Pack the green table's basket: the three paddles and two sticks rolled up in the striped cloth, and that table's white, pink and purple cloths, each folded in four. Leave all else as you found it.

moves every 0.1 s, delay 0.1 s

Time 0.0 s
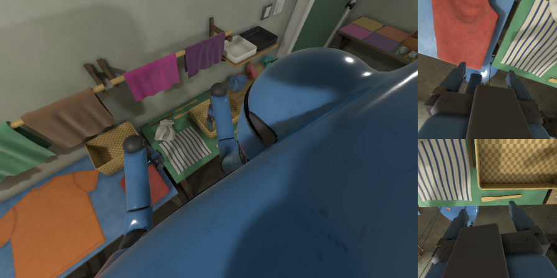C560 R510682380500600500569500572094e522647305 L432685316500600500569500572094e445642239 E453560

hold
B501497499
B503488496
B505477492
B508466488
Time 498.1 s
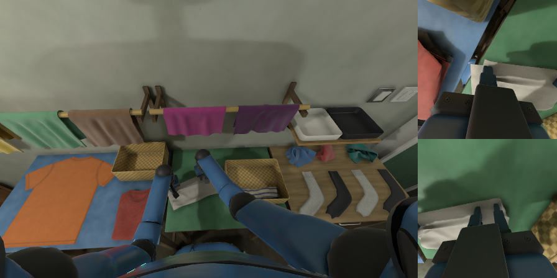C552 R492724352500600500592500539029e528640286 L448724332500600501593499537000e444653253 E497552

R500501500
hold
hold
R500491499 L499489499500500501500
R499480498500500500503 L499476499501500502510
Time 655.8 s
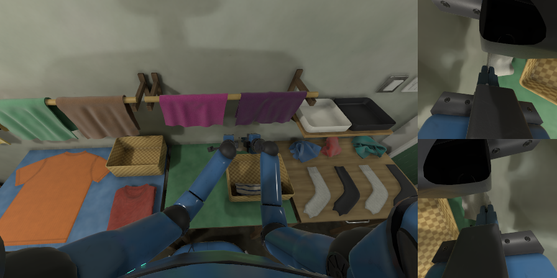C552 R548674385476564573498424565005e553651263 L528674384518564575502576435004e471641276 E497552

R511502495498500499500 L511501494498500499500
R506503490497500499500 L505503490498500500500
R502504485497500500500 L502504485497500500500
R501505479496500500500 L501505479495500500500
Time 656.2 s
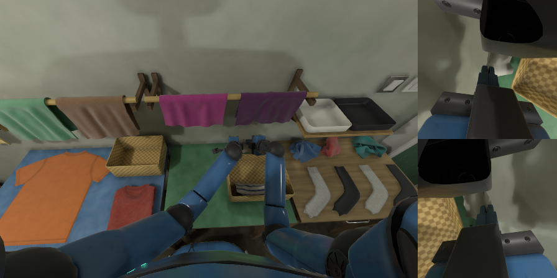C552 R554675381477567571498427568005e554651263 L534675380518566573503573432004e473640276 E497552

R501505474495500500500 L501506474494500500500
R501506472494500500500 L501507472495500500500
R501506474494500500500 L501506473495500500500
R501506478495500500500 L501505478495500499500
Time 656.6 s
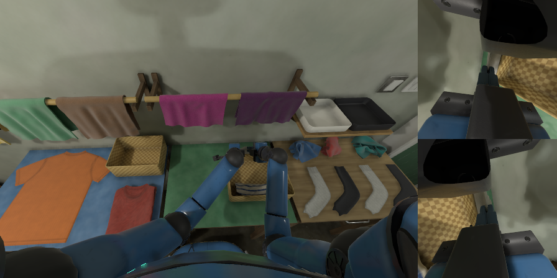C552 R554678371477571566498432573005e553653256 L535678370518571568503568427004e471643271 E497552

R501505483497500500500 L501505483496500499500
R501502491498500500500 L501503491
R500501497
hold
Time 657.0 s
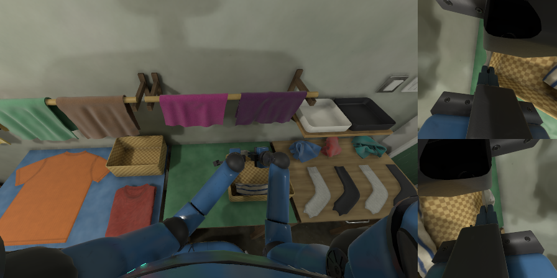C552 R554680363477575562498436577005e553653251 L535679363519575564503564424004e470645267 E497552

hold
hold
hold
R500502496499500499500 L500503496498500500500
R501506493497500499500 L501506492497501500500
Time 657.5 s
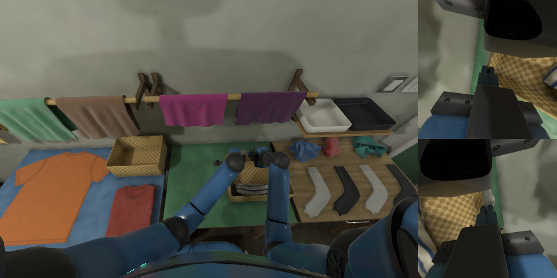C552 R554680363477575562498436577005e552653251 L535680363519575564503564424004e470645267 E497552

R501509491496500500500 L501509490496501500500
R501510489495500500500 L501510489495500500500
R501511488494500499500 L501511488494500500500
R501512488494500499500 L501512488494500500500
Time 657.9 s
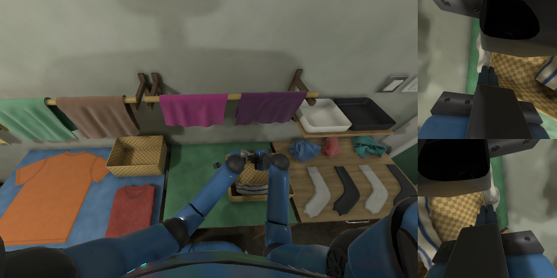C552 R555683360477579557497440580005e552653249 L535683359519579559503559420004e470645266 E497552

R501512488494500500500 L501512488494500500500
R501511489495500500500 L501511489494500500500
R501511490495500499500 L501511491495500500500
R501510491495500499500 L501511491495501500500
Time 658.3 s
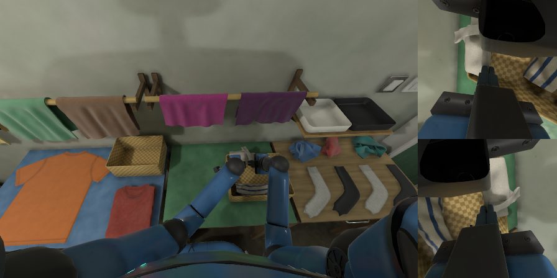C552 R555689355478583551497447585005e552654248 L536689354519584551503552415004e469645266 E497552

R501510492495500500500 L501510492495501500500
R501510493495500500500 L501510493496500500500
R501510493496500500500 L501510493496500500500
R501509493496500500500 L501509492495500499500
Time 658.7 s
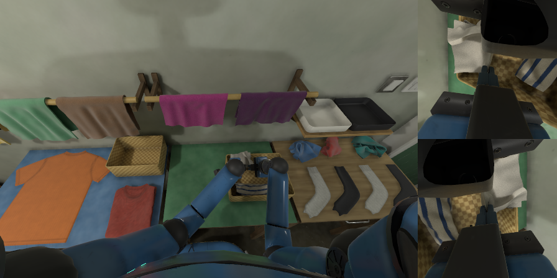C552 R555693351478587545497453588005e552654248 L536693351519587546502546411004e470645266 E497552

R501509493495500500500 L501509493495500499500
R501509494495500499500 L500509494496500500500
R500509494495500499500 L500509494495500500500
R500509493495500500500 L500508493495500500500
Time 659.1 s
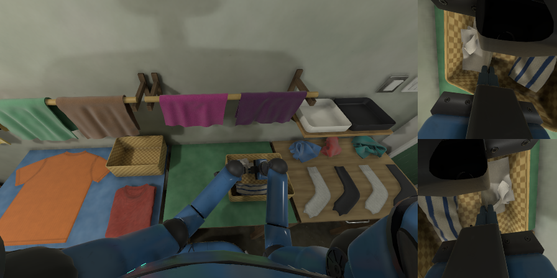C552 R556698348478590538497461592005e552654248 L536698347519590539503540408004e470645266 E497552

R500508494496500500500 L500507494496500500500
R500506495497500500500 L500506495496500500500
R500503497498500500500 L500503498
L500501499
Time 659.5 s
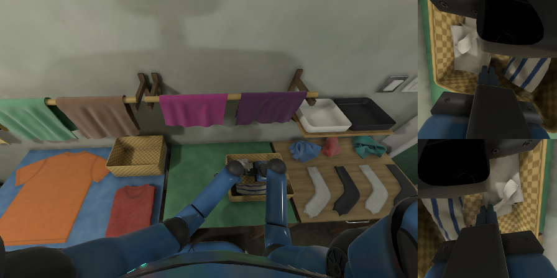C552 R556701345478592532497466594005e552654248 L536701345519592533503533406004e470645267 E497552

hold
hold
R500500497499500500500 L500501498499500500500
R500501495498499500500 L500501495
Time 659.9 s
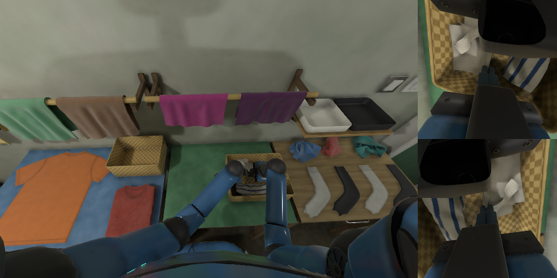C552 R556702345478592531497467594005e552654249 L536702344519593532503533405004e470645267 E497552

R501502493498499500500 L500501493498500499500
R501502492498500500500 L501502493
R500501493 L501501494499500500500
R500501495498500500500 L500501495499499500500
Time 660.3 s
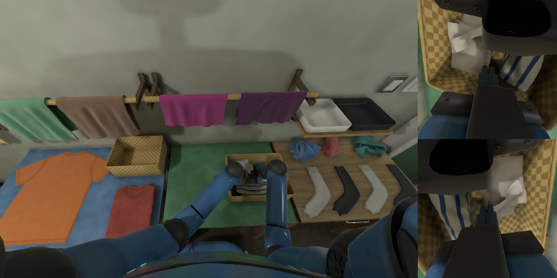C552 R556702342478593529496470595005e552654248 L537703341520593530503530405004e470645266 E497552

L500500497
L500500499499500500500
hold
hold
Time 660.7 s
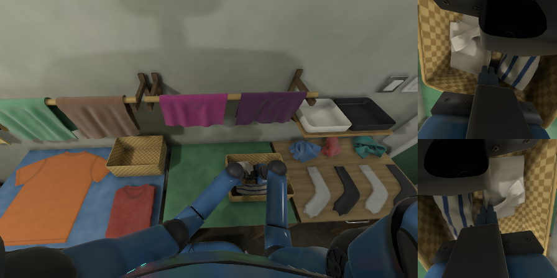C552 R556703341478594527496471596005e552654247 L537703340520594529504529404004e469646266 E497552

R500499501501500500510 L500499501500500500509
R500498503501500500515 L500498503500500500516
R500498503 L500498503
R499499503 L500499503
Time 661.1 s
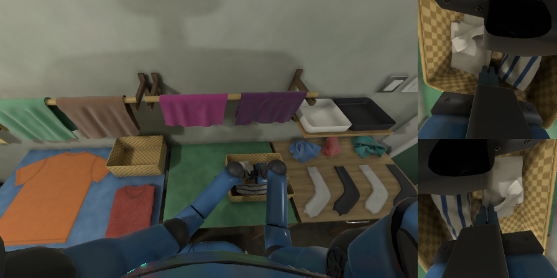C552 R556702342478593528496470595007e552654248 L537702341520594529504529404004e470645266 E497552

hold
hold
hold
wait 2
R501496498500501500500 L500496498
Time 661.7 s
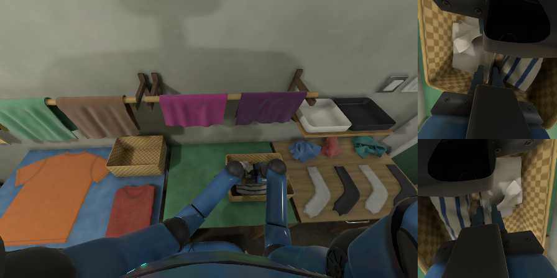C552 R556702343478593528496471595020e552654248 L537702342520594529504529404020e470645267 E497552

R501493495 L500493496
R500492494 L500492494501501500500
R500492493 L500492493
R500493492 L500493492500500500500
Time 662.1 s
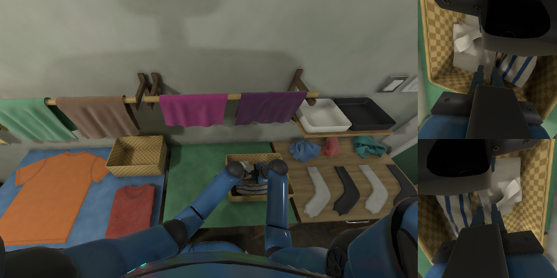C552 R556699341478593528497470595020e552654247 L537699340520593530503530405020e469646266 E497552

R500494491 L501494491
R501494491 L501495491
R501495491 L500495491
R500495493 L500495492
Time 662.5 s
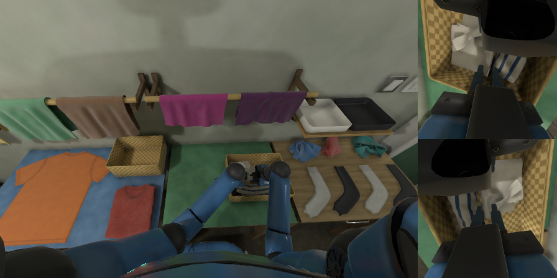C552 R556697337478593528497470595020e551654243 L537697336520593530503530405020e468647263 E497552

R500494495 L500494494
R501493497 L500493498
R502492499 L500491500
R504489500501500500500 L500489500501500500500
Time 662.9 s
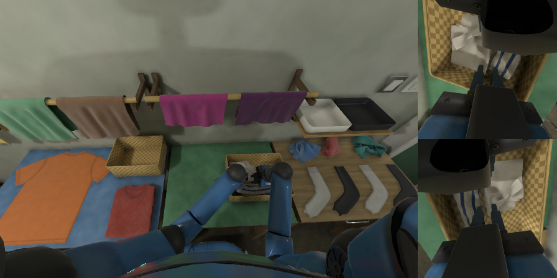C552 R557694335478593528497470595020e551654242 L537695334520593530503530405020e467647262 E497552

R505487501502500500500 L500488500502500500500
R506487500502500500500 L500487500502500500500
R506487500502500500500 L500486500502500500500
R506488500502500500500 L500488500
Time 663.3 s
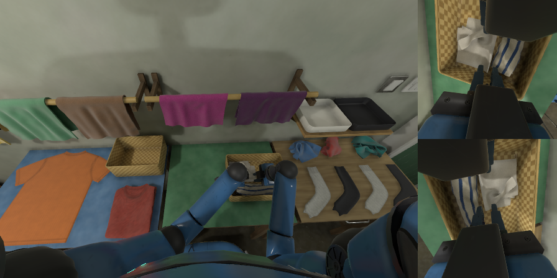C552 R559688335478593531497468595020e551654242 L537688334520593532503532405020e467647261 E497552

R506489501 L499489500501500500500
R505491501501500500500 L500491500502500500500
R503493500 L500494500
R501496499 L500496500
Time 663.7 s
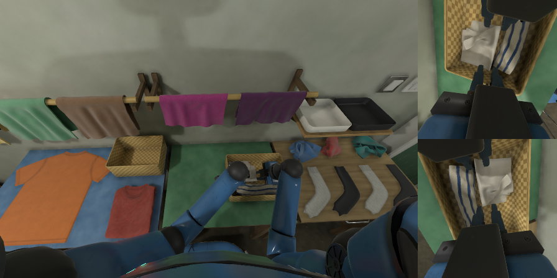C552 R561684335478592533497466594020e551654243 L537684334520592534503534406020e467648261 E497552

hold
R500500500
hold
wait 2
R500500502500504502500
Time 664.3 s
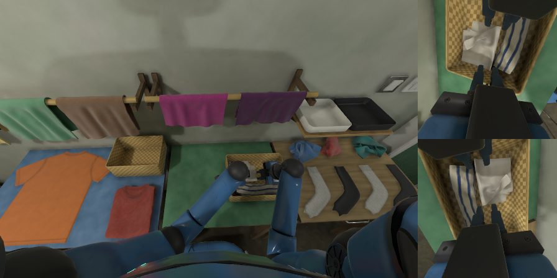C552 R562683335478592533497466594020e551654243 L537683334520592534503534406020e468647261 E497552

R501500504499507504500
R501500505498509505500
R501500505498511506500
R501499506498512507500
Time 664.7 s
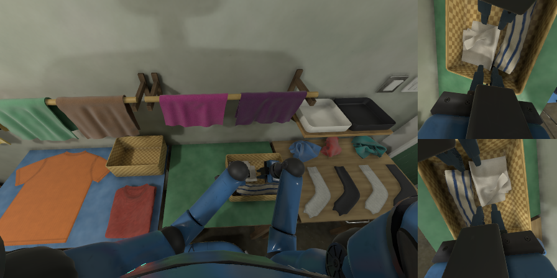C552 R562684337476591534510468594020e551654244 L537683334520592534503534406020e468647261 E497552

R501499507497513507500
R501500507497514508500
R501500507497514508500
R501499508496514508500
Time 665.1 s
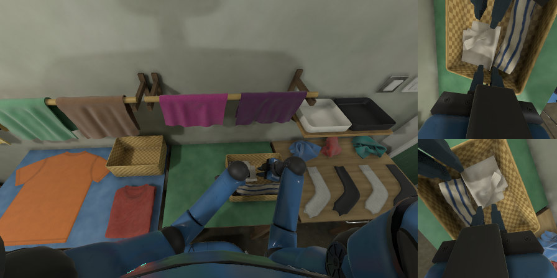C552 R562684340473590535533474591020e552654247 L537683334520592534503534406020e468647261 E497552

R501499508496515509500
R501500508496515509500
R501500508495515509500
R501499508495515509500
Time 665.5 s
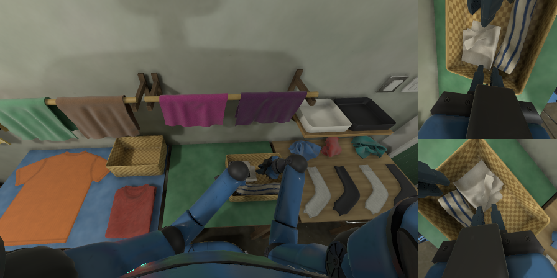C552 R563684343469588536556486582020e553653250 L537683334520592534503534406020e468647261 E497552

R501500508495515509500
R501500507495515509500
R500499507494514510500
R500499507494513509500
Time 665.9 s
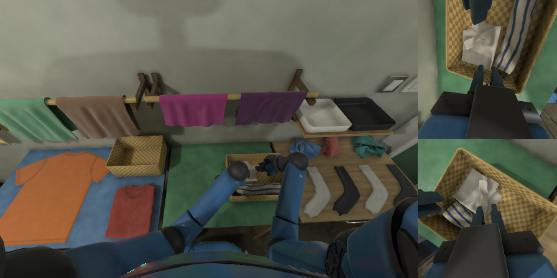C552 R563684347465586537574502567020e555653253 L537683334520592534503534406020e468647261 E497552

R500500506494513508500
R500500506494513508500
R500500506494512509500
R499501505493512509500
